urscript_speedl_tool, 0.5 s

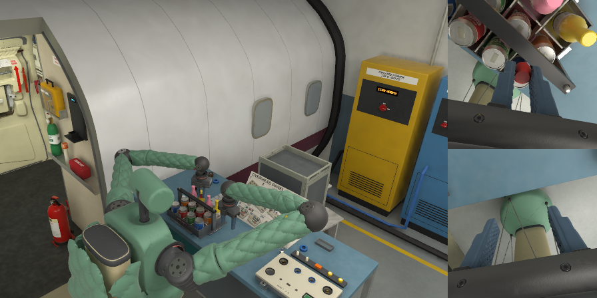R 56 1206 1515, 0 100 0, 70 0 -71, 60. L -95 1241 1814, 0 100 0, 96 0 -26, 18. Base. Camera 1447, 1 46 89, 100 -3 0

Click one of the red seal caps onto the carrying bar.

speedl(in_tool([0.000, 0.001, 0.000, 0.00, 0.00, 0.00]), a=5) # right
rq_move(116) # right
speedl(in_tool([-0.072, 0.163, -0.002, 0.00, 0.00, 0.00]), a=5) # left
rq_move(255) # left
set_base([0.000, 0.000, 0.000])
